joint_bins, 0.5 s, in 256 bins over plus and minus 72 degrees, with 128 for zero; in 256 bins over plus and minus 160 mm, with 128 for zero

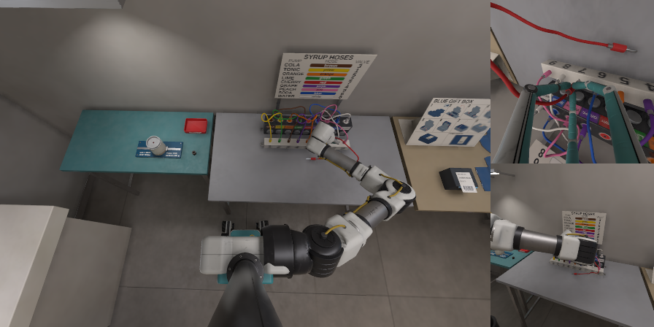R joints 56 62 -81 105 38 -82 -12, 589 -480 117, 28 -44 -85, 49 83 -26, 8, tips 0 -10 199, 6 3 199, -13 9 199. Torso joints 519. Base. Head 0 68. Camera 33 -11 1168, 37 1 -93, 0 -100 -1

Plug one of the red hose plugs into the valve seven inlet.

128 126 128 123 128 130 126 0 128 126 129 131 129 129 125 129 130 128 128 128 128 128 128
